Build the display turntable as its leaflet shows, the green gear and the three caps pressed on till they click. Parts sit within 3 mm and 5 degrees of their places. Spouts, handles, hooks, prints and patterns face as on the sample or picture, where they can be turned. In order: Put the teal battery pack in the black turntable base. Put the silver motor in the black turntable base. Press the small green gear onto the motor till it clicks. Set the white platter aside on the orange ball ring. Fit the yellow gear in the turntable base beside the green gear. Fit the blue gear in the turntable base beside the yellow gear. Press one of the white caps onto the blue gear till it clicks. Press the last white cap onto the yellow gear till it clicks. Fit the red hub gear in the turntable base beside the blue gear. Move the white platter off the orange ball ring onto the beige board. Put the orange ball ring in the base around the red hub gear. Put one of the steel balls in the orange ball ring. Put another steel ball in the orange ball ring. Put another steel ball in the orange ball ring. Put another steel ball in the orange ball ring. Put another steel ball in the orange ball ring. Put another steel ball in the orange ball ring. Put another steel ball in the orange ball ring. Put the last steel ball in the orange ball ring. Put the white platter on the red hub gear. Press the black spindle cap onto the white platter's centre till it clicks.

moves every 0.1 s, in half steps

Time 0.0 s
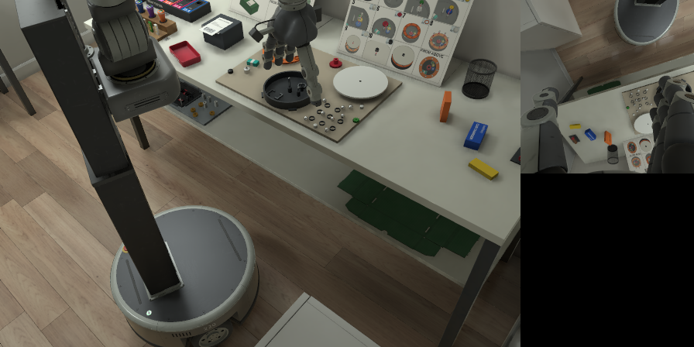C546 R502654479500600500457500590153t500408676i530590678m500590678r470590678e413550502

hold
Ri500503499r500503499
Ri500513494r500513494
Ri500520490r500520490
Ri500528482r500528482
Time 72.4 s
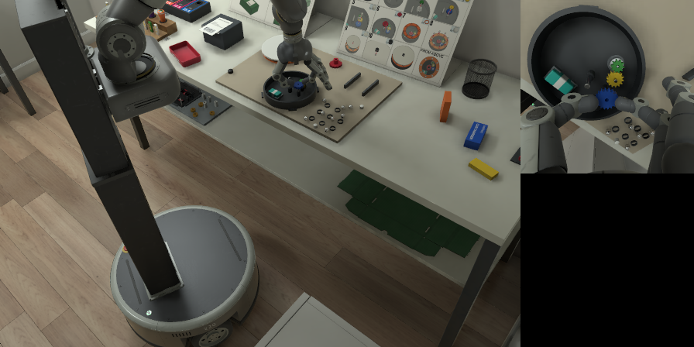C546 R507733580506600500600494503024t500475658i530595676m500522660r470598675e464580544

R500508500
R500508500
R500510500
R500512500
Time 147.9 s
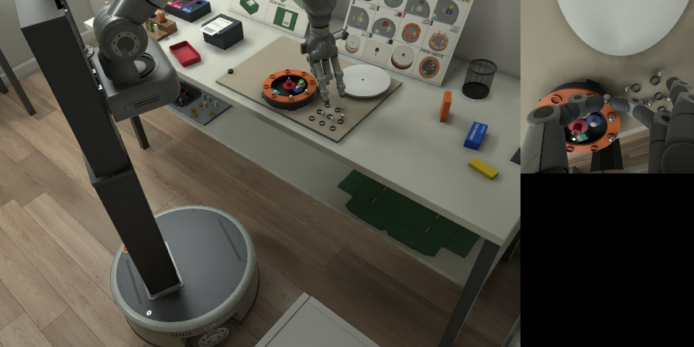C546 R525731581501600498536498407008t500483658i530600674m500514660r470605672e466587555

R457524538503500503500r500495503
R474518522r500495503
R488512511
R496508504
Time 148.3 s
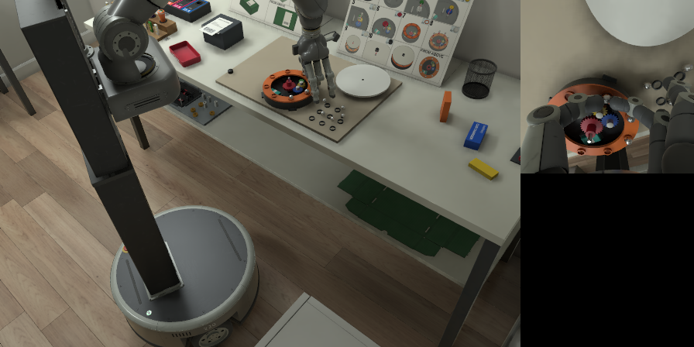C546 R519735587500600499536500407008t500483658i530595676m500514660r470599675e465588558

R500504500
hold
hold
hold
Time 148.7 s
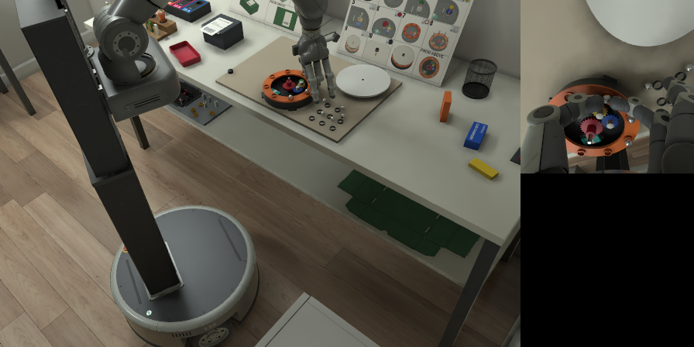C546 R519735587500600500536500407008t500483658i530595676m500514660r470599675e465588558

hold
Rt500505497i500499500m500492496
Rt500502499i500499500m500497499
Rt500499500i500501500m500501500
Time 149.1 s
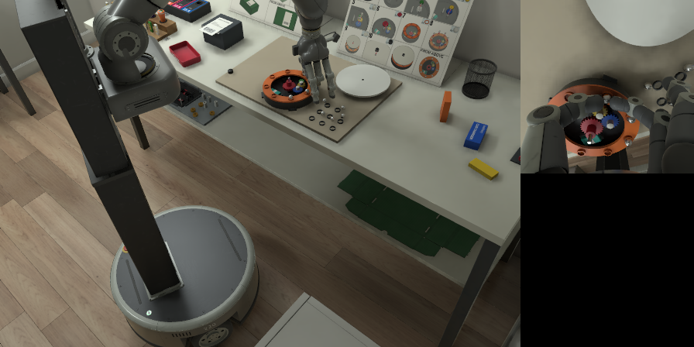C546 R519735587500600500536500407008t500483658i530594676m500514661r470599675e465588558

Rt500498500i500501500m500502500
Rt500496500m500504500
Rt500495500m500505500
Ri500514493m500505500r500512492
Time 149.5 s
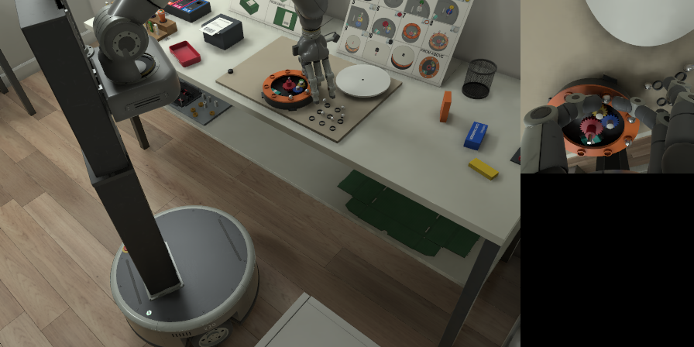C546 R519736587500600500536500407014t500480658i530596676m500517661r470599675e465588558

Rt500498500i500517491m500503500r500519488
Ri500517490r500520487
Ri500515489r500514489
Ri500513490r500507494
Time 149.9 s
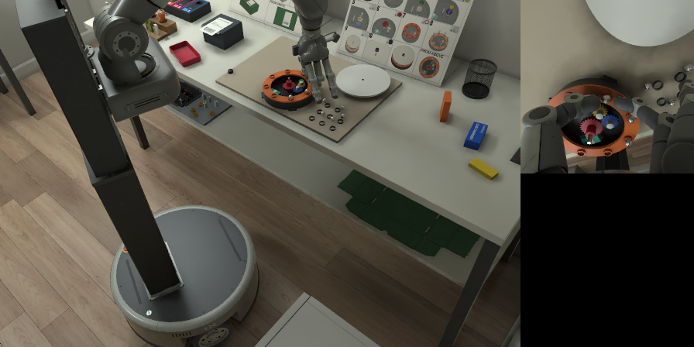C546 R519736587500600500536500407019t500478658i530614665m500520661r470619662e465588558

R501492499i500510492r500505496
R502484496500498500500
R506478486500496500500r500505496
R513478473500494500500r500503497
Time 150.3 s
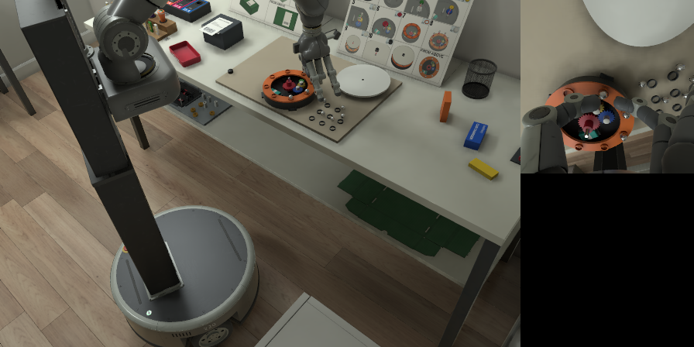C546 R520732585500600500538500407019t500478658i530624658m500520661r470624658e465586557

R528484454499490499500i500501499
R537494437496484498500r500502498
R544500425496482498500
R547502416496480498500
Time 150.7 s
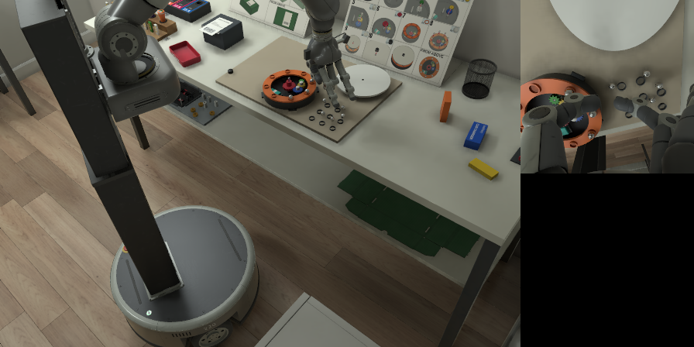C546 R527731573501600498547497412019t500478658i530624657m500520661r470622659e467586550

R550506411497478497500
R549516415497480497500
R542528425496484498500
R534534440497486497500e526530464
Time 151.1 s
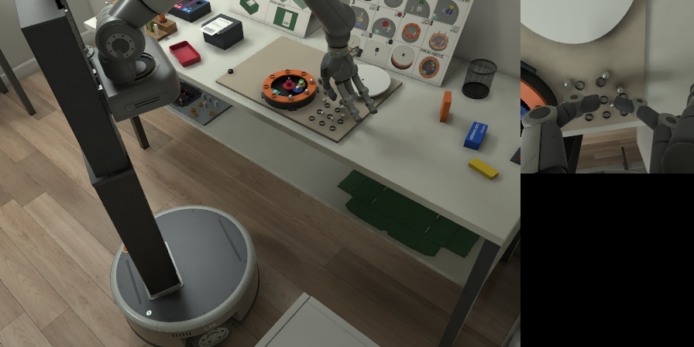C546 R538734554503600496560495420019t500478658i530625657m500520661r470623659e473590540

R522530460497490497500
R513518473499494499500
R506508489
hold
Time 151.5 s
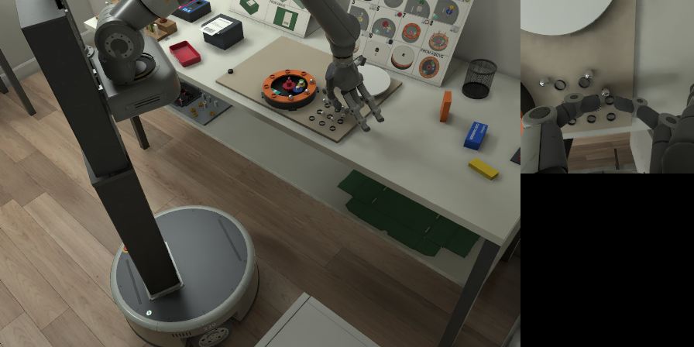C546 R541739548504600495564494423019t500478658i530625657m500520661r470623659e476594536

hold
hold
R500508500
R500518500
R501524501
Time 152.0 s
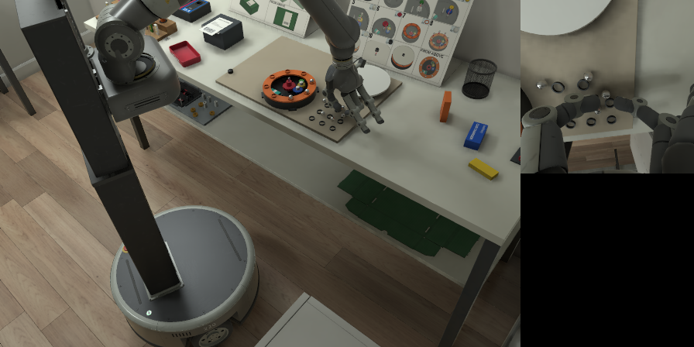C546 R541741548504600495564493423019t500478658i530625657m500520661r470623659e477596536

R500522500
R500516500
R500510500
hold
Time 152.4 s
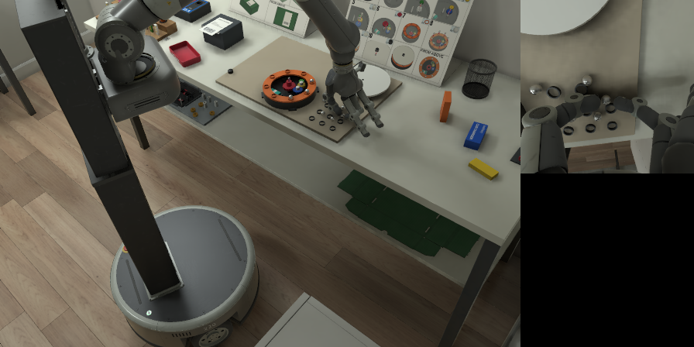C546 R541745548504600495564493423019t500478658i530625657m500520661r470623659e478598537

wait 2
Rt500505500m500495500r500502498
Rm500494500
Rt500505500
Rt500504499m500494499
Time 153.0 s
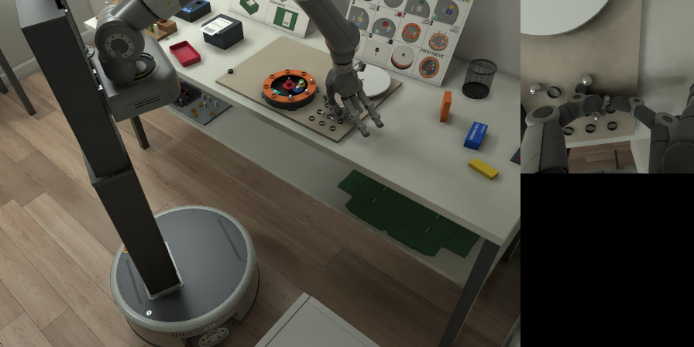C546 R541745548504600495564493423011t500481658i530625657m500516661r470622659e478598537

Rt500504499m500494499
Rt500500499i500499501m500497498r500502498
Rt500501498i500495504m500495497r500499500
R497494500i500493506r500498502
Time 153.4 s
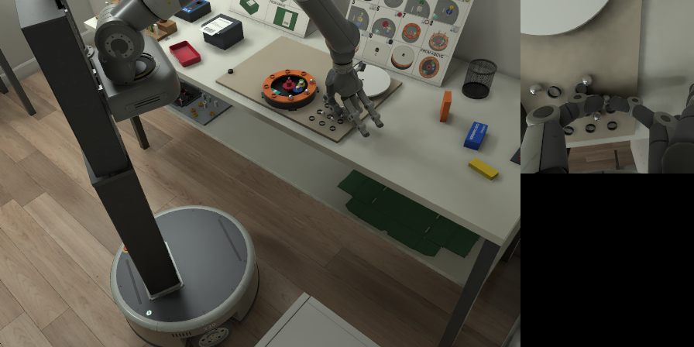C546 R541744548504600495564493423008t500482658i530624657m500513661r470621660e478598537

R496482501t500504498i500493506m500494497r500498502
R484464507500504500500t500505498i500492506r500498501
R469450513500510500500i500492506m500493497r500497502
R448440524501516501500t500505498i500492506m500493497r500496503
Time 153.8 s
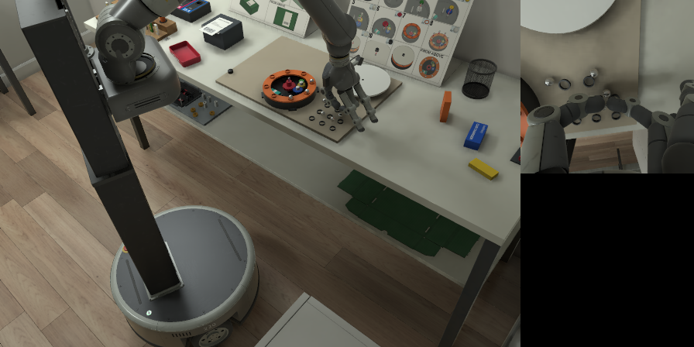C546 R538737550504600495561493421000t500485657i530614665m500508658r470616664e474591538

R430440531503522503500t500504499i500492505m500495498r500492505
R414452537503526503500t500501502i500513490m500500503r500509492
R404468541503530503500t500503502m500500503
R416484536503526503500t500504501
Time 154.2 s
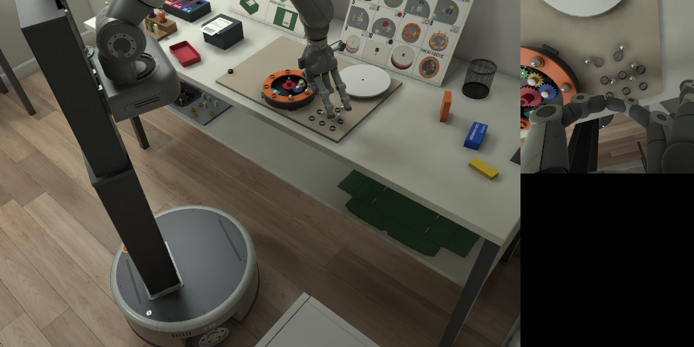C546 R520727557503600496545496411000t500486658i530620662m500507660r470619661e462578543

R457496519t500501500m500499500
R491502503t500503498i500499500m500494497r500499501
R501502499500500503500t500502498i500496503m500496498r500496503
Ri500494505m500496498r500495504
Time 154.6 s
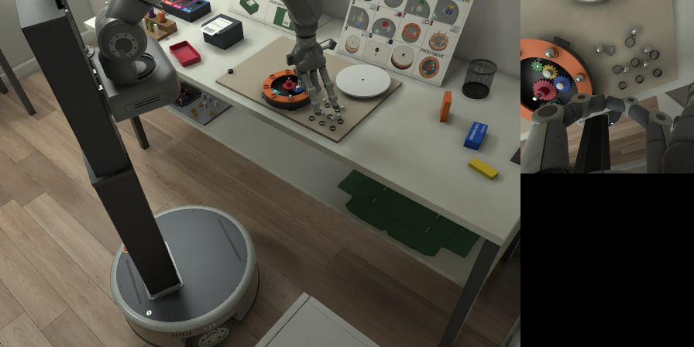C546 R514726560501600497539497408000t500488658i530622659m500507660r470622659e460576545

R499500501500500500500i500493505r500495504
R506500497500498500500t500501499i500496503m500498499r500498502
R513500493500494500500t500497499i500501499m500504499r500502499
R527502488499488499500t500492500i500507494m500511500r500505496
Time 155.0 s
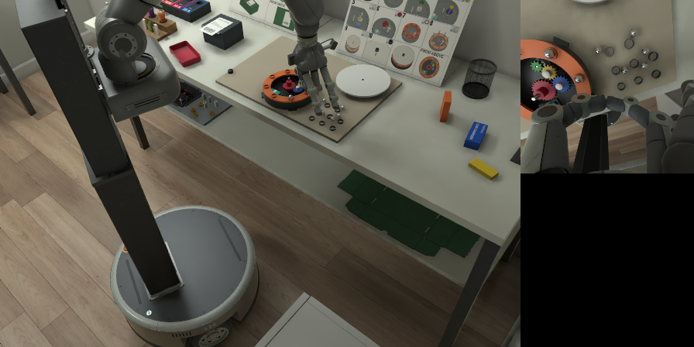C546 R515726559501600497541497409000t500487658i530617663m500508660r470619661e460576544

R540506481499482499500t500492500i500508494m500511500r500506495
R557518473499476499500
R572532468497470500500m500504500
R572540468497470497500
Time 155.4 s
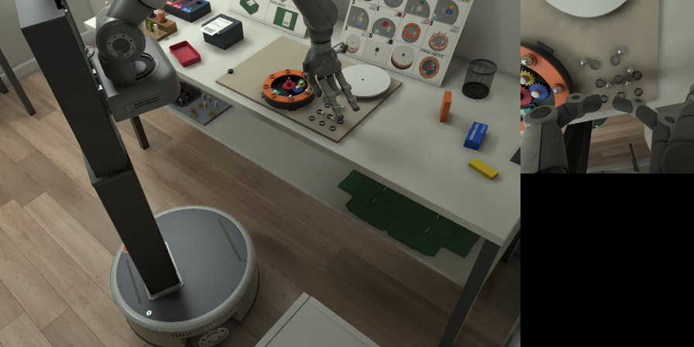C546 R527730554503600496557495418016t500480658i530625657m500518660r470624657e468583541

R560542473497474497500
R544536480500480497500
R529524487500488497500
R513512493499494499500
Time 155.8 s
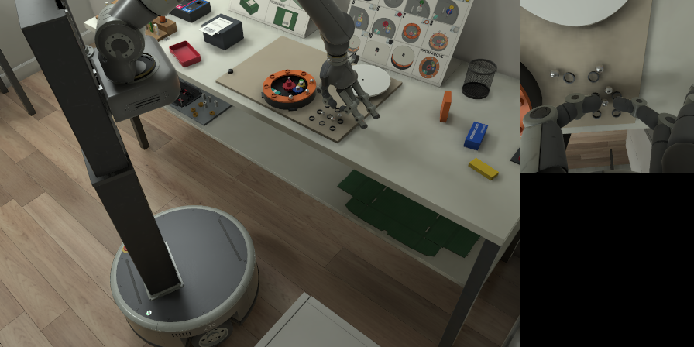C546 R538738549504600495569494428017t500479658i530625657m500519660r470625657e475592537

R504504499
hold
hold
hold
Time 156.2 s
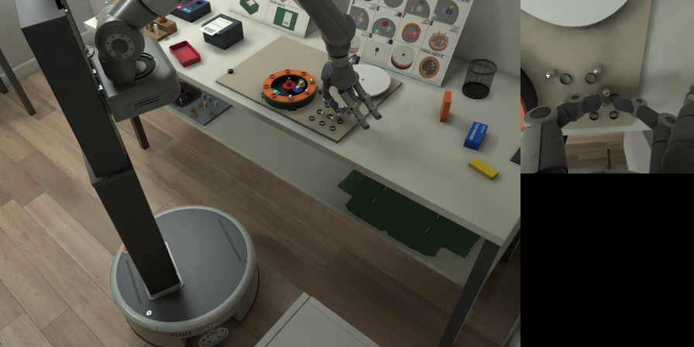C546 R538739549505600495570493429017t500479658i530625657m500519660r470625657e475593537

R501508499501504499500
R503518500501508499500
R503524500
R501522501
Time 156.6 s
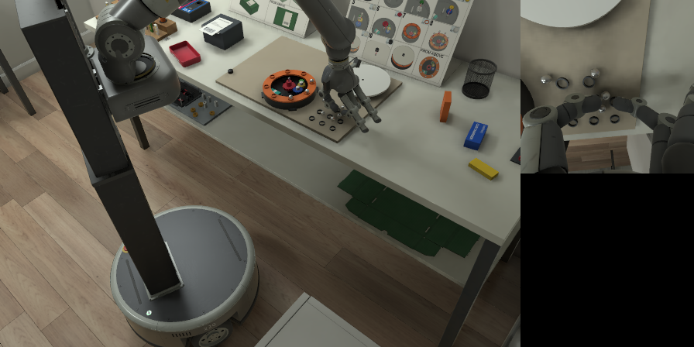C546 R539742549505600495567493426017t500479658i530625657m500519660r470625657e476595538

R500516500
R500508500
R500502500
hold
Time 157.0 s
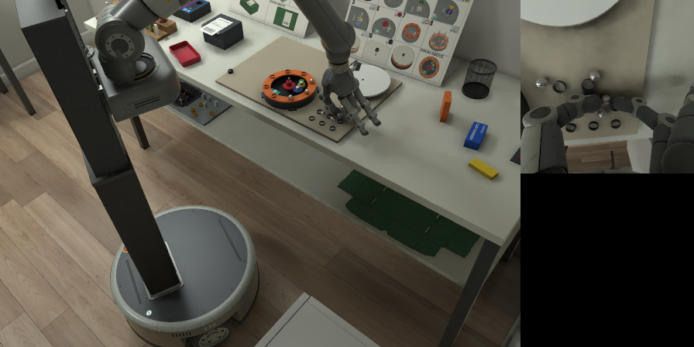C546 R539744549505600495567493426017t500479658i530625657m500519660r470625657e477597538

hold
R500500500t500507500m500495500
hold
Rm500495500
Rt500504500m500495500
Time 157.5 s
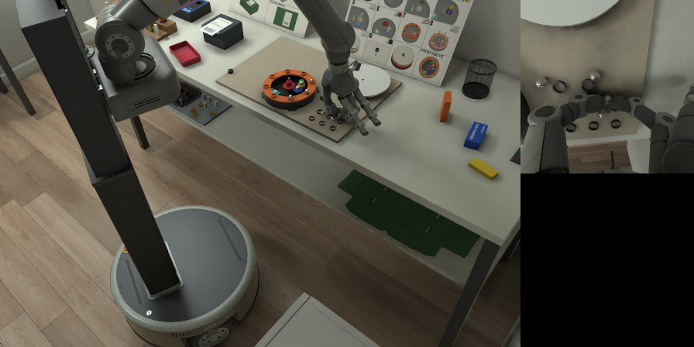C546 R539744549505600495567493426008t500484658i530625657m500515660r470625657e477597538

Rt500500499m500497498r500499501
Rt500502497i500496503m500494496r500494505
R500496500i500493506m500493496r500493506
R500488500t500505497i500492507m500492496r500492506
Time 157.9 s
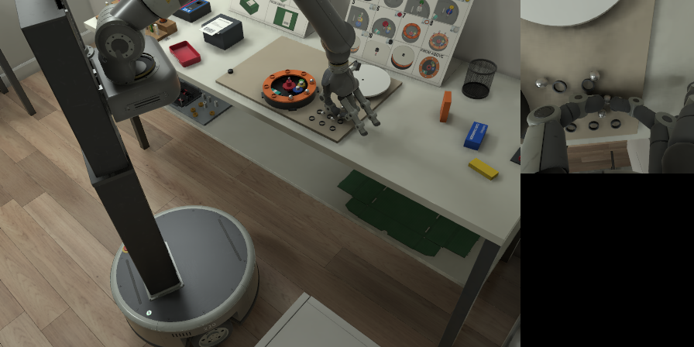C546 R539744549505600495567493426008t500483658i530622659m500514660r470622659e477596538

R491474503500502500500t500506497i500492506m500491496r500492506
R479456509500508500500i500492506r500492506
R460444519501514501500t500507496i500493505m500490495r500492505
R440438527501520501500i500492505r500492505
